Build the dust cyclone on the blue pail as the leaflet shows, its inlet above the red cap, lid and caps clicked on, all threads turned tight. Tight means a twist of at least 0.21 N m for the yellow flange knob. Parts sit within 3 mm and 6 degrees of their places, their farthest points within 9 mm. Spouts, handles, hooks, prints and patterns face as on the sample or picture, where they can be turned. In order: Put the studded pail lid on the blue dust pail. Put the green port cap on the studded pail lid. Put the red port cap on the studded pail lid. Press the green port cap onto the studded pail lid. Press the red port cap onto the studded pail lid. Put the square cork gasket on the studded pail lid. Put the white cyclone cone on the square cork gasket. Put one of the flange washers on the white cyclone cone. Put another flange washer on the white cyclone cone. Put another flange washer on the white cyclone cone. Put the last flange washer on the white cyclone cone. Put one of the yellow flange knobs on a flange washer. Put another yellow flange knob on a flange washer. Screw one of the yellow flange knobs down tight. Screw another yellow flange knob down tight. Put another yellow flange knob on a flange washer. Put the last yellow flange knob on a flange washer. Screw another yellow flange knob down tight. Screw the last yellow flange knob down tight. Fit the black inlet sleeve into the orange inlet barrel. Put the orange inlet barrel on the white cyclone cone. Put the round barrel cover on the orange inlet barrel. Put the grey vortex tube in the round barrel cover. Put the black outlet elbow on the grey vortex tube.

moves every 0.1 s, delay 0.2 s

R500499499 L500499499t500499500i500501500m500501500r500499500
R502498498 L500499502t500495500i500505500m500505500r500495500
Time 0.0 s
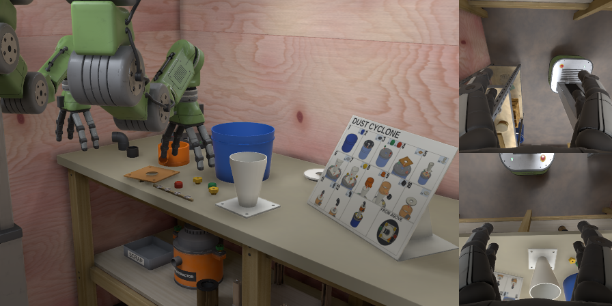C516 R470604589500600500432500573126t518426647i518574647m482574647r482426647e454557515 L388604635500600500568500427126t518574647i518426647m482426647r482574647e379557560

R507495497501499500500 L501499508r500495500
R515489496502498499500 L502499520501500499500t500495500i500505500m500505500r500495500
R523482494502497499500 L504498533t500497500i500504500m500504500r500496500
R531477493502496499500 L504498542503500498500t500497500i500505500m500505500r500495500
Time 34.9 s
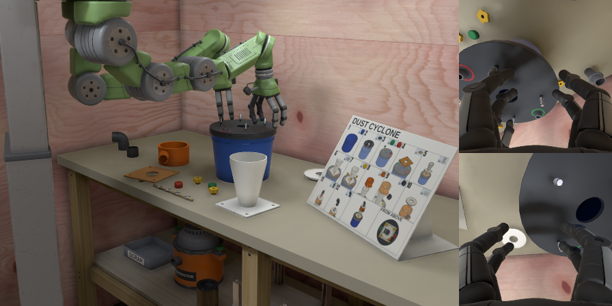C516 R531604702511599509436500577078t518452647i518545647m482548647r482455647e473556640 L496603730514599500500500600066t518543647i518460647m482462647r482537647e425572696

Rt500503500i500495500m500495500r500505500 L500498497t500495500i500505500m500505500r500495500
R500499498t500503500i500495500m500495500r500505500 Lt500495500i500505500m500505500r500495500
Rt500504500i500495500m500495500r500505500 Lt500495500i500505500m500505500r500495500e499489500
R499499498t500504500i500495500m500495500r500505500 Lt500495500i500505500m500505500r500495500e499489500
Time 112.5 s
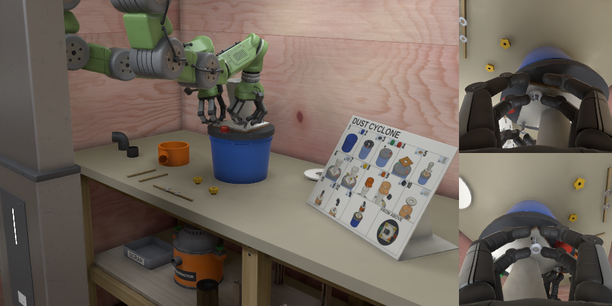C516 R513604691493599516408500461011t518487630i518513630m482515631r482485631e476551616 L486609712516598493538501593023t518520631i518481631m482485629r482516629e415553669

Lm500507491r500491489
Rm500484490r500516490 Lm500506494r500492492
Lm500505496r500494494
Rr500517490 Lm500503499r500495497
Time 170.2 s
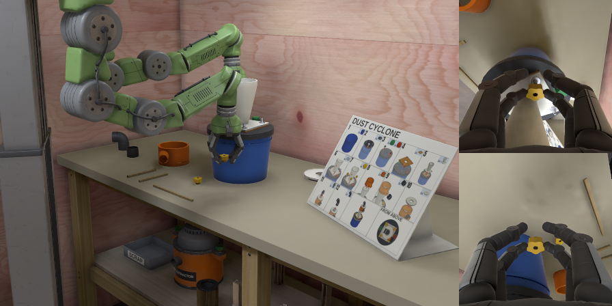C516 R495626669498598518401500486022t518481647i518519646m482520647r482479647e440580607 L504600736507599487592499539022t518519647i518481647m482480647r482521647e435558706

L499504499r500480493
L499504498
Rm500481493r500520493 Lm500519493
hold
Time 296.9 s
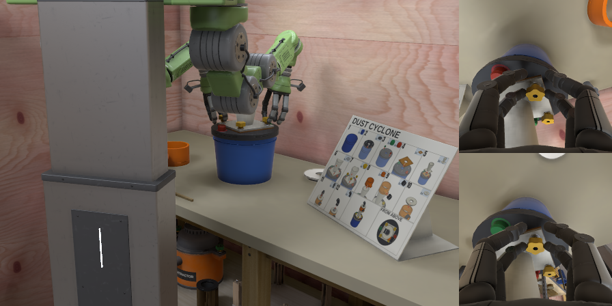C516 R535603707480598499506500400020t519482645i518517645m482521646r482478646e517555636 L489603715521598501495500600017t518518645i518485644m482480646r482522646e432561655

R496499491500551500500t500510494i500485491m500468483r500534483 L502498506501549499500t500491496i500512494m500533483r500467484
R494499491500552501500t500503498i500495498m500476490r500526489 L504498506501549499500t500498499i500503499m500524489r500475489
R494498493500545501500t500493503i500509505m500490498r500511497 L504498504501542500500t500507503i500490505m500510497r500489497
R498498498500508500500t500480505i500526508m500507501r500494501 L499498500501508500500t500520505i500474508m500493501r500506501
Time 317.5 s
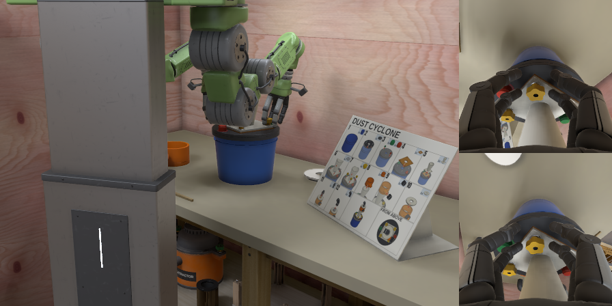C516 R536604705480598503481499402045t519470646i518530647m482531647r482469647e516555633 L490604715520598496519500598044t518530647i518470646m482469646r482531646e432558656

R498499506501456500500t500511500i500488500m500488500r500512500 L500499491500457500500t500488500i500511500m500512500r500488500
R498498500501492499500t500503500i500498500m500498500r500502500 L499499497499492500500t500495500i500505500m500505500r500495500
R500499493501531499500t500506498i500489497m500489497r500511497 L498499504499530500500t500493498i500510497m500511497r500489497
R500500490501549500500t500514494i500479491m500476490r500523490 L498499508500547500500t500486494i500521492m500521492r500477491
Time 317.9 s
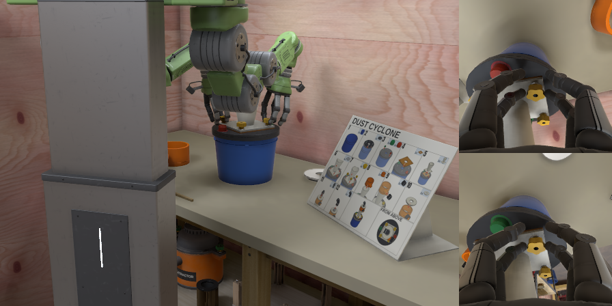C516 R536603707481598493532499405026t519479646i518521647m482523647r482478647e517553641 L490604713520598506470500595025t518520647i518479646m482478647r482523647e431560649

R498500490500552500500t500523489i500467483m500464482r500535482 L500499508500550500500t500478490i500531485m500532484r500466484
R497499490500552500500t500519491i500473485m500463481r500536481 L501499508500550500500i500524488r500467484
R496499490500552500500t500510495i500485491m500466482r500534482 L503499507500550500500t500492496i500512494m500530486r500470486
R494498491500552500500t500503499i500495498m500474489r500526489 L504498505501550499500t500499499i500503499m500522491r500478491
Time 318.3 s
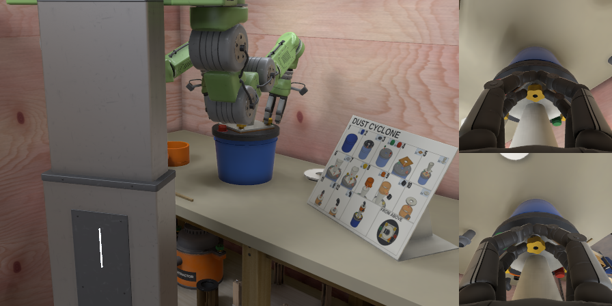C516 R535604704482598509458500409000t519492641i518502638m482520646r482480646e514557629 L490604716518598491541501591000t518507641i518497639m482480646r482520646e434555659

R493498493500548500500t500490503i500512505m500492497r500508497 L504498504501547499500t500511503i500488505m500507498r500493498
R495498495500530500500t500482506i500524508m500505501r500495501 L502498502501529500500t500519505i500477507m500495501r500505501
Rt500482505i500524507m500507501r500494501 L500498499501510500500t500518504i500477506m500494500r500506500
Rt500489503m500507501r500494501e503515506 Li500485503m500493500r500506500e502507503
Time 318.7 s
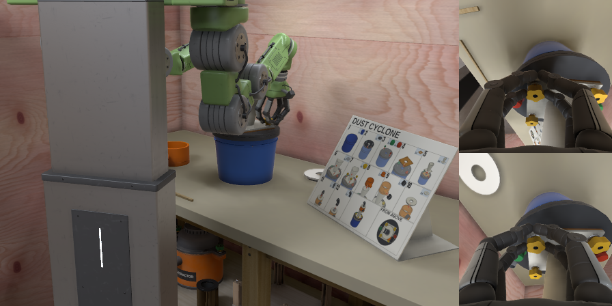C516 R534604702491598519412501453012t519483644i518511643m482522646r482478646e509559620 L492604718510598482587501550013t518517644i518488644m482479646r482522647e440550667

R498499499500500501500m500504500 L498500498500500499500t500503501m500496501
Ri500502500m500501500r500499500 Lm500499500r500501500
L499500499500500500500i500500501
Rt500501500m500499500 L499499499i500501500m500501500r500499500
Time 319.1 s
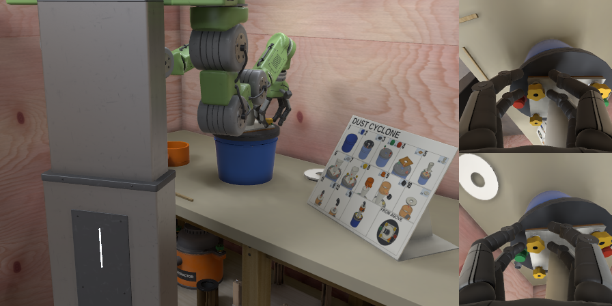C516 R533603701491598519411500454038t519473647i518527646m482527647r482473647e509563621 L492604718510598482587500549038t518527647i518473646m482473647r482527646e440551667

R499499499 Li500501500
hold
hold
R503500501500479499500t500497500i500503500m500503500r500497500 L495499496500479500500t500503500i500497500m500497500r500503500e493511494
R506500502499458499500 L493499494500458500500
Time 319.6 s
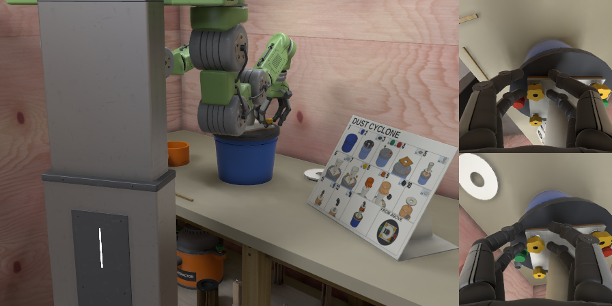C516 R533604701490598519411500454038t519473647i518527646m482527647r482473647e509563621 L492604718510598482587500549037t518527647i518474647m482473647r482527646e441551667

R506499504499449500500i500502500 L493500492500450500500
R504499507500447500500 L494499491500451500500
R502499508501447500500 L496499490500452500500
R500499508500447500500t500503500i500498500m500497500r500503500 L497499490500452500500t500496500i500503500m500503500r500497500
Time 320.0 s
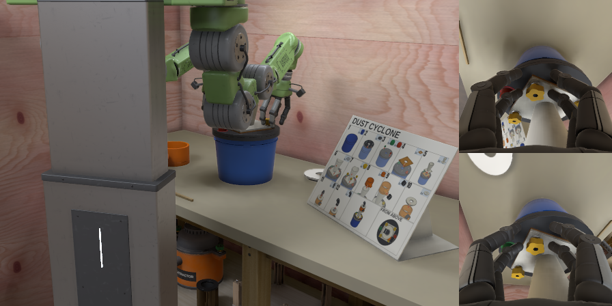C516 R536604703482598509453499412043t519471647i518529646m482529647r482471647e514560628 L490604716518598491545500589043t518530647i518471647m482471647r482529647e435557661

R498498508500447500500t500509500i500492500m500491500r500509500 L499500490499451499500t500491500i500509500m500509500r500492500
R497498507501454500500t500512500i500488500m500488500r500512500 L500500492499458499500t500488500i500512500m500512500r500488500
R498499500501491500500t500503499i500496499m500496499r500504499 L499500498499492500500t500496499i500506499m500506499r500495499
R500499493501532499500t500511496i500485495m500484494r500516494 L498499504500529501500t500489496i500517494m500517494r500483494
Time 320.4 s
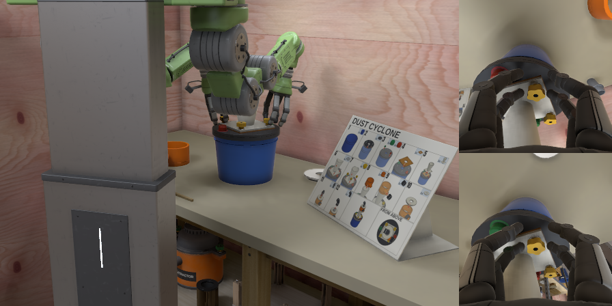C516 R536604707480598493530499405033t519476647i518525646m482525647r482475647e518555640 L490604713521598506475500597032t518524647i518476647m482475647r482525647e431561651

R500499489501551499500t500517492i500475489m500472487r500527487 L498499507500546501500t500482491i500526487m500527487r500472487
R499499489500554500500t500523489i500469484m500465482r500535482 L500499507500549500500t500480491i500528486m500531485r500468485
R497498490500554500500t500515492i500478488m500465482r500535482 L501499507500549499500t500488494i500517491
R495498490500554500500t500508496i500488494m500467484r500532484 L502498507500549499500t500493497i500509496m500528487r500471487
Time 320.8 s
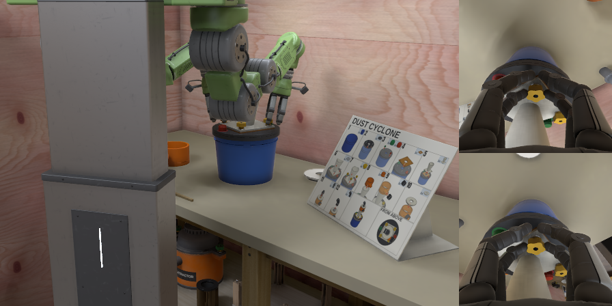C516 R536604705480598503487500401000t519492642i518505640m482520646r482479646e517557635 L490604715520598497515500599000t518508641i518496640m482480646r482521646e432560654

R493498491500553500500t500501499i500496499m500475490r500524490 L504498506501548500500t500500499i500501500m500520492r500479492
R493498493500546500500t500492503i500509504m500489497r500510497 L504498504501541500500t500508503i500490505m500508498r500490498
R498498498500509500500t500479505i500524507m500506500r500494500 L500498499501508499500t500520505i500476507m500493501r500505501
R503498503500468501500t500479505i500526507m500509501r500490501 L495499494501472499500t500520505i500474506m500490501r500509501
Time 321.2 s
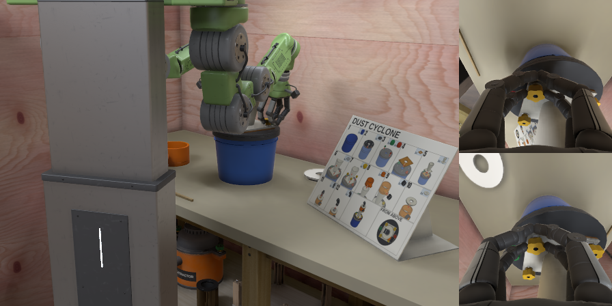C516 R534604701490598517415501447000t519490642i518504640m482521646r482480646e510561621 L492604718512598483580501559000t518510642i518496640m482480646r482521646e439552666

R504499506499449501500m500510500r500489500 L493499492500455500500m500489500r500510500
R504499507500446500500i500509501r500493501 L494500492500451500500m500494500r500507500
R502499508500447500500m500502500r500498500 L496500491500451500500m500498500r500502500
R500499508500447500500t500502500i500497500m500497500r500503500 L497500490500451500500t500496500i500503500m500503500r500497500
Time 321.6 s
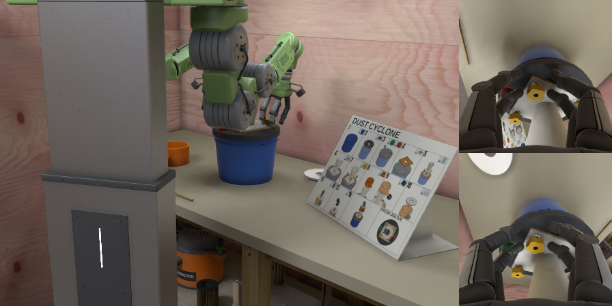C516 R536604703482598509453499412042t519470646i518528647m482529646r482470646e514559627 L490604716518598491546500589042t518529647i518472646m482471647r482529647e435556661

R498499508501447500500t500509500i500490500m500491500r500509500 L499499490499452500500t500490500i500509500m500509500r500491500
R497499507501453500500t500512500i500488500m500488500r500512500 L500499492499458499500t500488500i500512500m500512500r500488500
R498499500501491499500t500503500i500498500m500498500r500502500 L499499498500492500500t500494500i500510500m500511500r500489500
R500499493501532499500t500508498i500488497m500488497r500512497 L497500504500529500500t500495500i500505500m500505500r500495500
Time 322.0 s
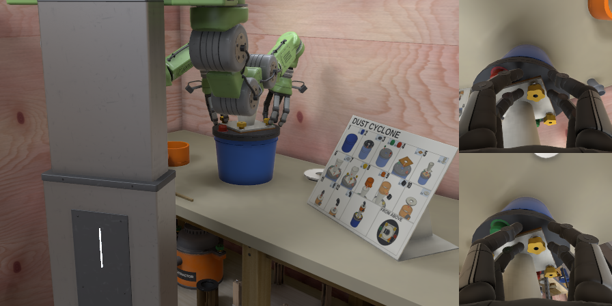C516 R536604707481598491537499407029t519477647i518522647m482524646r482476647e518553642 L490604713520598507469500595028t518522647i518477647m482477647r482524647e431561649

R500499489500551500500t500515494i500477491m500476491r500523491 L498500507500546500500t500497499i500502499m500504499r500497499
R498499489500554500500t500524489i500466482m500464483r500535483 L500500508500549500500t500493497i500506497m500510496r500490496
R497499490500554500500i500473485m500465482r500535482 L501500507500549500500t500491496i500512495m500515494r500484494
R495499491500554500500t500509495i500486492m500468484r500533484 L502499506500549500500i500510496r500485495
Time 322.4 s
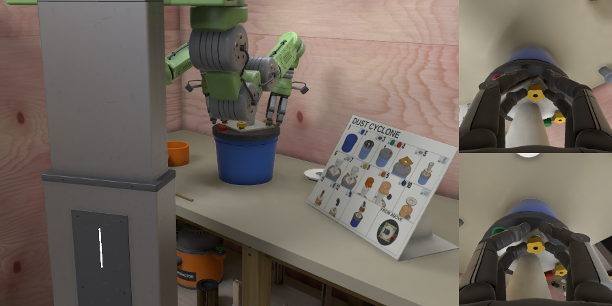C516 R536604704480598505476500403000t519492642i518503640m482521646r482479646e516557632 L490604715520598495524500597016t518516646i518483645m482479647r482522647e433558657

R493499492500554500500t500502498i500495497m500476489r500524489 L504499506501549500500t500500499i500502500m500510497r500490497
R493498493500546500500t500493503i500509504m500489497r500511497 L504499504501542500500t500507502i500493503m500504499r500495499
R498498497500508500500t500481505i500525507m500505500r500495500 L499499499501508500500t500517503i500482504m500494500r500505500
R503499503499468500500t500479505i500528507m500510501r500491501 L495499495501471500500t500517503i500481503m500490500r500508500
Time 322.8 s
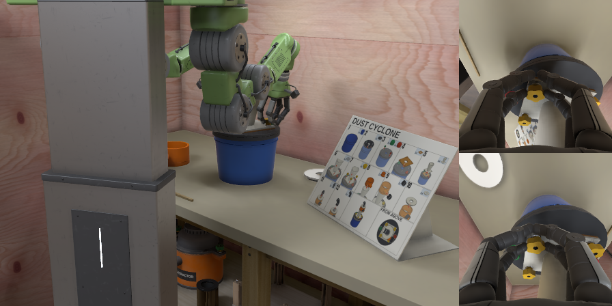C516 R534604701490598518415501447000t519490642i518503640m482521646r482479646e510560621 L492604718512598483581500559007t518512644i518490644m482479647r482522647e439551666

R505499506499450500500i500521504m500510500r500490500 L493499492500454499500m500490500r500509500
R504499507500446500500t500494500r500493500 L494499492500451499500m500494500r500506500
R502499508500446500500t500499500i500503500m500502500r500498500 L496500491500451500500m500499500r500502500
R500498509500446500500t500503500i500497500m500497500r500504500 L498500490500451500500t500497500i500503500m500503500r500497500
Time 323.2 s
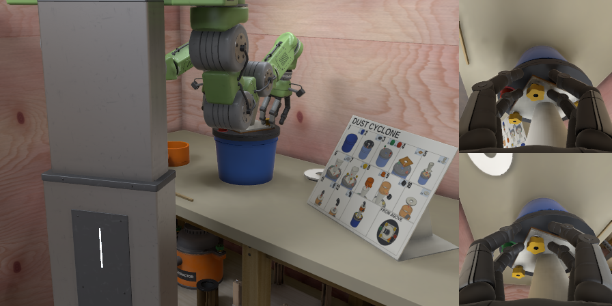C516 R536604703481598507462500408044t519470647i518530647m482530646r482470647e515557630 L490604716520598493537499593041t518529647i518472646m482470647r482530647e434557658

R498499508500447500500t500508500i500491500m500491500r500510500 L499499490499452500500t500491500i500509500m500509500r500490500
R497499506500454500500t500512500i500488500m500488500r500512500 L499499492499459500500t500489500i500512500m500512500r500488500
R498499500501491500500t500505500i500495500m500495500r500504500 L499500498500493500500t500497499i500504499m500504499r500496499
R500499493501532500500t500507498i500489497m500490497r500510497 L498500504500529500500t500489496i500516494m500516494r500484494
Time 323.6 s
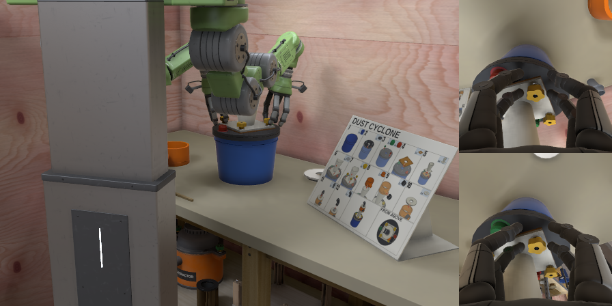C516 R536604707481598491537499407030t519477647i518523647m482524647r482477647e518553642 L490604713520598507469500595027t518521647i518478647m482477647r482523647e430560649

R500499490501551500500t500513494i500479491m500477491r500522491 L498499507500545500500t500482492i500526488m500527488r500472488
R498499489500554499500t500521490i500469484m500466484r500533483 L500499508500549500500t500477490i500532484m500535483r500465483
R496498490500554500500t500517491m500466483r500533483 L501498507500549500500i500521488m500534483
R494498491500554500500t500509496i500487493m500468485r500531484 L502498506500549500500t500491496i500513494m500532485r500468485
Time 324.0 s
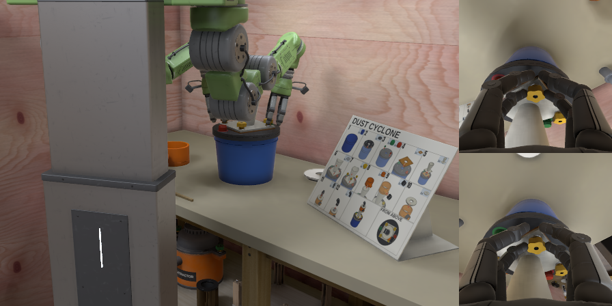C516 R536604704480598504477500403000t519491641i518504639m482521646r482480646e516556632 L490604715520598495524500597000t518508642i518497639m482480645r482520646e433557656

R492498492500554500500t500502499i500497499m500476490r500523490 L504498505500548500500t500498498i500504498m500524490r500476490
R492498493500550500500t500490503i500512505m500492497r500507497 L504498504501545499500t500510503i500488505m500507498r500492498
R494498495500531500500t500482505i500524507m500504500r500495500 L502498501501528499500t500519505i500476507m500495501r500505501
Rt500483505i500524507m500505501r500493501 L500498499501510499500t500518504i500476506m500494501r500506501
